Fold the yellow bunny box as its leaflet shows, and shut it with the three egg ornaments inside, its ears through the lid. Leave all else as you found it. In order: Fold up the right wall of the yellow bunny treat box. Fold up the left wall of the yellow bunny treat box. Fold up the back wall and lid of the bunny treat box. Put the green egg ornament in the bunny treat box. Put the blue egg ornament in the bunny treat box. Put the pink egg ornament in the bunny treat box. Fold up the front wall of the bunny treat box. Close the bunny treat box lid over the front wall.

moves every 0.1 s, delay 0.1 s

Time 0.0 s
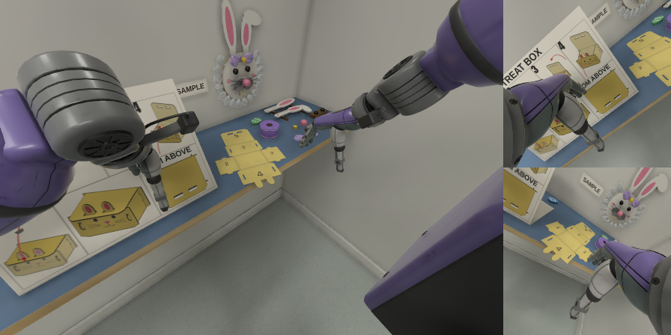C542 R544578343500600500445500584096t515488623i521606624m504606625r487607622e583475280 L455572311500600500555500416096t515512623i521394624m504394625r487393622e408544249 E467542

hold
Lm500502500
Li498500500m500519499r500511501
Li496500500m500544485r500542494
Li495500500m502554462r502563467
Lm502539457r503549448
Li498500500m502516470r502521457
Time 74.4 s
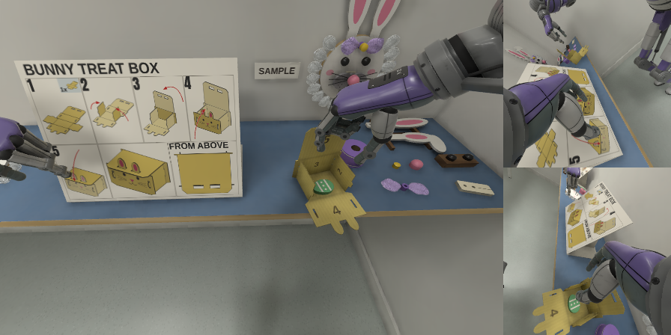C549 R539561307500600499411500545031t515515624i515578625m506543574r490540566e618539259 L410568299498598521400500491040t515491624i515415625m506456575r490460566e375535220 E501549

B509538505
B509538504
B508537504
B507534504
B507531504
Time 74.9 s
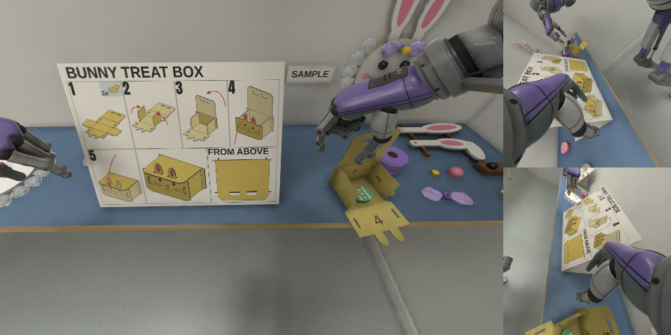C549 R539561307500600499411500545031t515515624i515578625m506543574r490540566e618539259 L410568299498598521400500491040t515491624i515415625m506456575r490460566e375535220 E501549

R501500500 B506528503
B506525503
B504520503
B503515502
B502511501
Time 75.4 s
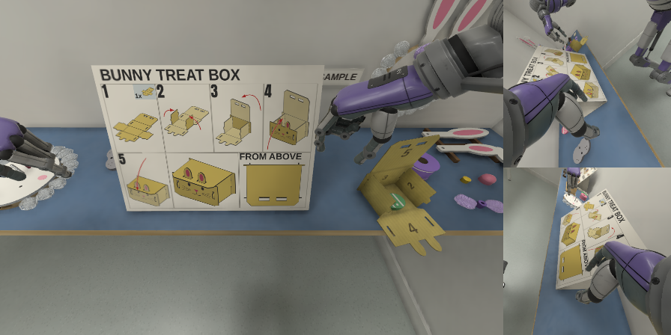C549 R539561307500600499411500545031t515515624i515578625m506543574r490540566e618539259 L410568299498598521400500491040t515491624i515415625m506456575r490460566e375535220 E501549

B502506500
hold
hold
hold
hold
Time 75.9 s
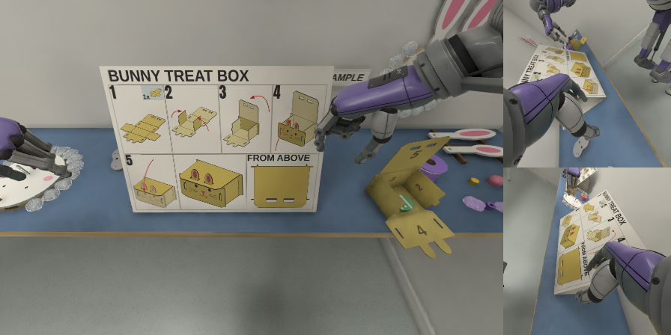C549 R539561307500600499411500545031t515515624i515578625m506543574r490540566e618539259 L410568299498598521400500491040t515491624i515415625m506456575r490460566e375535220 E501549

hold
hold
hold
R517497507t500498500i500502500 L501502518500501500500
R534493515t500494500i500506500 L502505537500502500500
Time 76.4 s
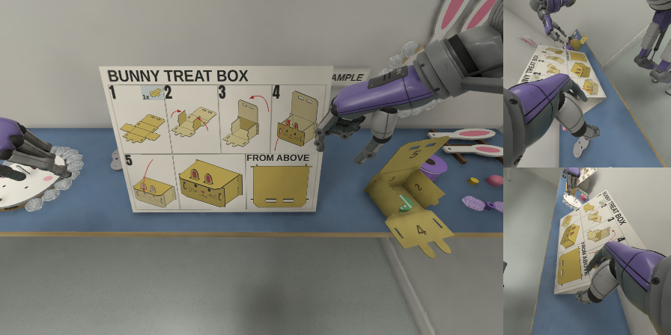C549 R539561307500600499411500545031t515515624i515578625m506543574r490540566e618539259 L410568299498598521400500491040t515491624i515415625m506456575r490460566e375535220 E501549

R543492522499501501500i500506500 L504507549500503500500
R541494527 L505507552500503500500
R528498535499499501500 L504506552500503500500
R514502545 L504507553
R505506551499498500500e478503537 L506508552500502500500e520492550
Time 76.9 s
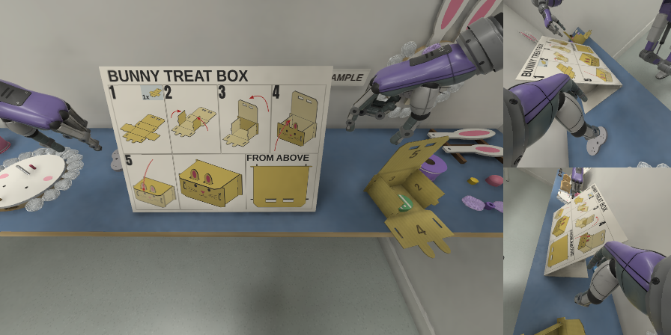C548 R557558319498600498411499545040t515509624i515584625m506543574r490540566e619539257 L411571323499598520400500496040t515491624i515415625m506456575r490460566e378530244 E501549

R501508553e474500539 L508510551501502500500e523493550
R495512550500499499500 L514511549501502501500
R488517545 L519515545
R479523539 L522516542
R472529535501500500500 L524517537
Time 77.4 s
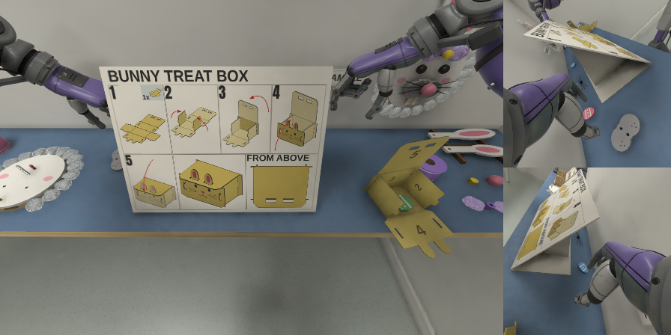C549 R556563345498600496410500543040t515509624i515584625m506543574r490540566e606541275 L417577348500598520400500500040t515491624i515415625m506456575r490460566e391529270 E501549

R470531531 L525516526501500500500
R470529527 L525514516
R470525519 L524513509501501500500
R470520512 L522511506e508501507
R472516507 L514507503
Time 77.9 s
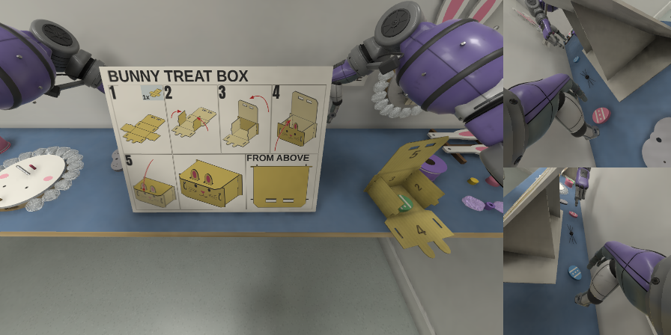C548 R542578360498600496410500543040t515509624i515584625m506543574r490540566e591546287 L430585361500598520400500500040t515491624i515415625m506456575r490460566e403533282 E501549

R472515505e485504508
R474514504e487503507
R477512504
R486508502
R495503501
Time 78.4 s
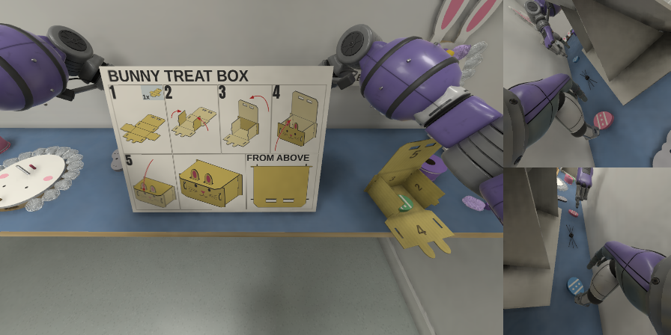C548 R528585362498600497410500543040t515509624i515584625m506543574r490540566e583549291 L433586362500598521400500501040t515491624i515415625m506456575r490460566e404533283 E501549

R499500500500500500500
R500500500
hold
hold
Re503491501
Re506482501
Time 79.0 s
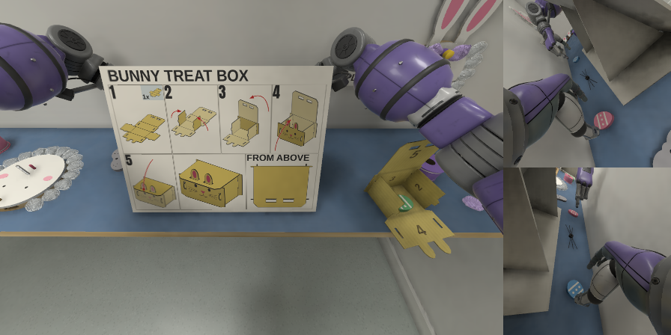C549 R527586363498600497410500543040t515509624i515584625m506543574r490540566e582549291 L433586362500598521400500501040t515491624i515415625m506456575r490460566e404533283 E501549

R500499500e506479501
Re506479499
Re504478500
Re501479502
Re500480501
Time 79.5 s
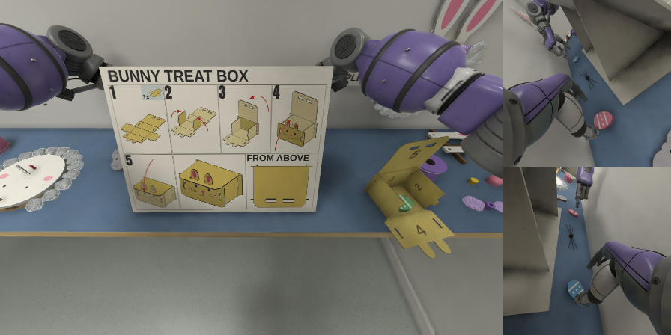C548 R526586363498600497410500543040t515509624i515585625m506543574r490540566e585539291 L433586362500598521400500501040t515491624i515415625m506456575r490460566e404533283 E501549

Re499480501
Re497480502
Re496482502
Re497484500
hold
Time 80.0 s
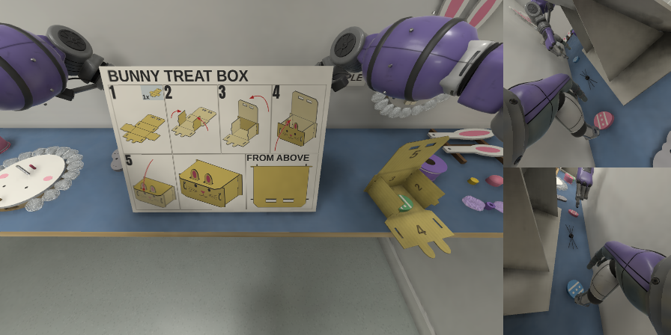C548 R527586363498600497410500543040t515509624i515585625m506543574r490540566e584528292 L433586362500598521400500501040t515491624i515415625m506456575r490460566e404533283 E501549

hold
hold
R501511501500502500500 L499510504500498500500
R502521501500505500500 L498521507500496500500
R502527502500506500500 L499527508500496501500
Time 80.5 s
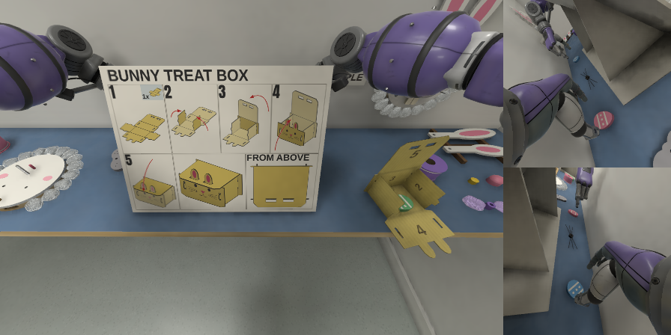C548 R527587363498600497410500544040t515509624i515585625m506543574r490540566e584527292 L433587362500598521400500499040t515491624i515415625m506456575r490460566e404533284 E501549

R501525502500504499500 L499525507500497501500
R500522500500502499500 L499521503500498500500
R500517500500501500500 L500517501
R500510500 L500509500
R500503500 L500503500
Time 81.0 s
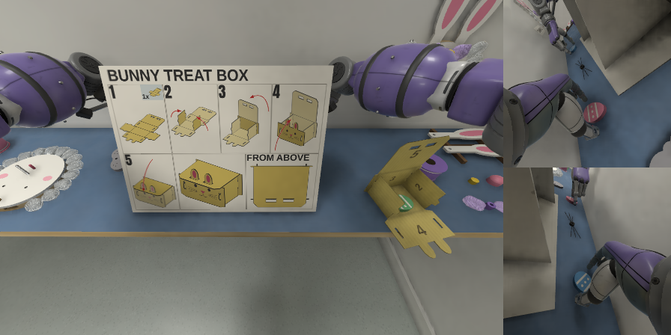C549 R527599363498600497413500550040t515509624i515584625m506543574r490540566e584533292 L432599365499598520400500495040t515491624i515415625m506456575r490460566e407540285 E501549

hold
hold
Rt500504500i500497500 L500501500t500497500i500503500
R500501500t500509500i500491500 Lt500491500i500508500
Rt500512500i500488500 Lt500488500i500512500
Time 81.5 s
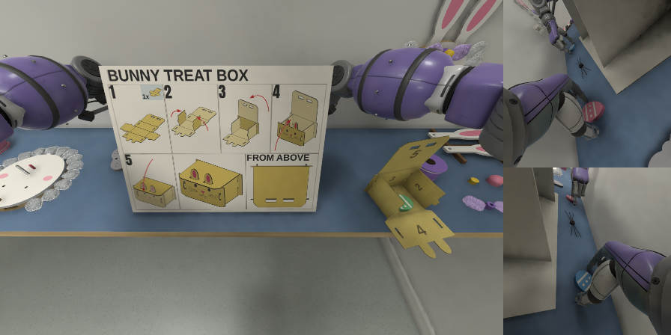C548 R527600363498600497413500550034t515513625i515581625m506543574r490540566e583533292 L432600365499598521400500495035t515488624i515419625m506456575r490460566e407540286 E501549

Rt500511500i500488500 Lt500489500i500512500
Rt500509500i500495500 Lt500491500
Rt500499500 Lt500499500i500501500
Rt501504499i501493499m500500499r500500498 L500501500t501498499i501506499m500500499
Rt501509497i501488497m500500497r500500497 Lt501493498i501511497m500500497r500500497
Rt501512497i501488497r500500497 Lt501489498i501514497
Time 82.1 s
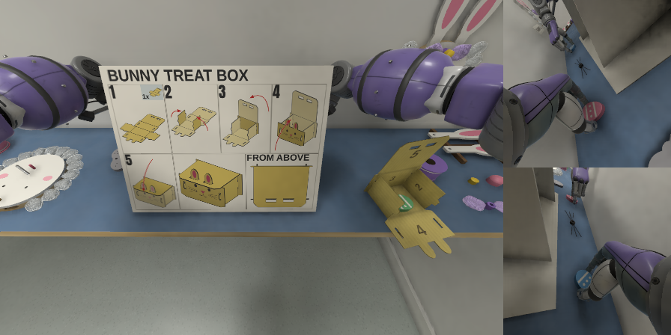C548 R527600363498600497413500550024t515519625i515573626m506543574r490540566e583533292 L432600365499598521400500495024t515480624i515427626m506456575r490460566e407540286 E501549

Rt501514497i501486497m500500497r500500497 Li501512498m500500497r500500497
Rm500500497r500500497 L500500500t500487498i501512498m500500497r500500497
Ri502487498m500500497r500500497 Lt501487498m500500497
R500498500m500500497r500500497 L500499500m500500497r500500497
R500489500 L500490500m500500497r500499497
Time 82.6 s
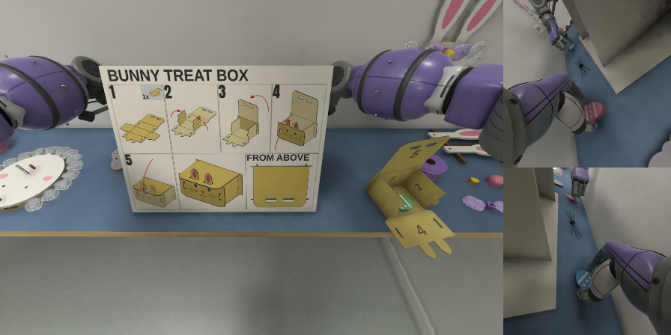C548 R527600363498600497413500550022t515520624i515571625m506544569r490540561e583533292 L432600365499598521400500495022t515480624i515429625m506456569r490460561e407540286 E501549

R501478500m500500497r500501497e502484498 L500478500
R504468499 L497467498i502513497m500500497r500499498
R509461498500499500500m500500497 L492463495500501500500e492479494
R522464495500497500500m500501498r500501499 L480467487500503500500m500500497r500499498
R536465492500495500500 L469469478500503500500
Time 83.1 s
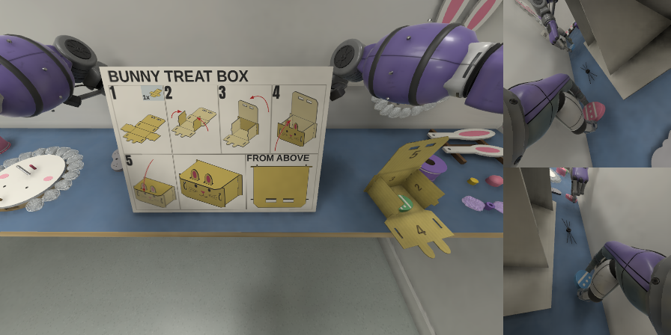C548 R529589363498600497413500549022t515520624i515571626m506544565r490541557e586527291 L431589364499598521400500495022t515480624i515429625m506456565r490459557e405534284 E501549

R543468484500495500500 L466474466500503500500
R542467478500496500500e530486475 L469478458t500487497m500499499r500499499
R538466472e531483472 L474481453
R533466467499499500500e531485468 L480483450499499500500
R528470461e531489465 L489487446499498500500
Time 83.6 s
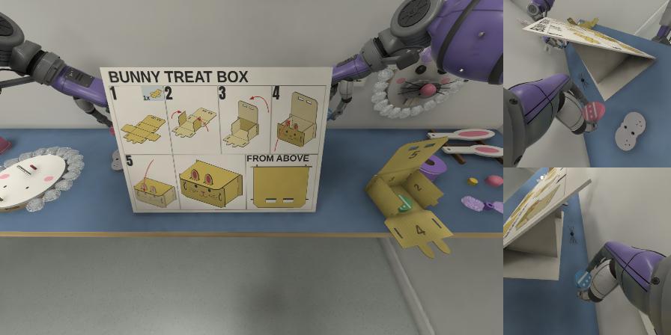C548 R549571354498600498410499543023t515520624i515571626m506545563r490542556e600520280 L416576346499598522400500499022t515479624i515429625m506455563r490457555e389529267 E501549

R521474457e530492461 L497488444499496499500
R512482450500501499500e529496459 L502490442499495499500
R503488445500502499500e528500455 L506490445499495500500
R496493442500503500500 L518492453499492500500
R491496443499504500500 L533493464499489499500
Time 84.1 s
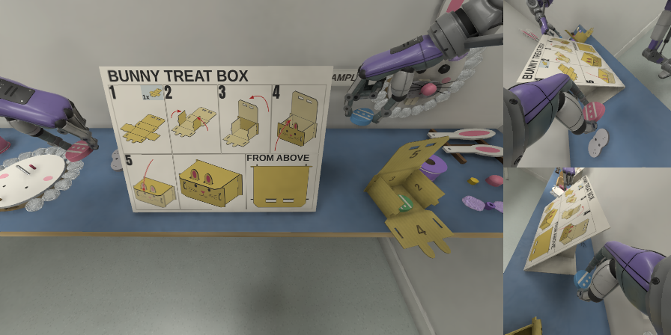C548 R558559330499600499411500545023t515520624i515571626m506545563r490542556e617516259 L414569317498598521400499492023t515479624i515429625m506455562r490457555e377531238 E501549

R479500451499508500500e513514474 L546494475499487499500
R465504459498513501500t503514498i501487497m500501499r500501500e507511487 L553495480499485499500
R455507470498516501500 L553497483500485499500
R448507478499518500500 L548497485500487499500
R445507488500520500500 L528498492500493499500
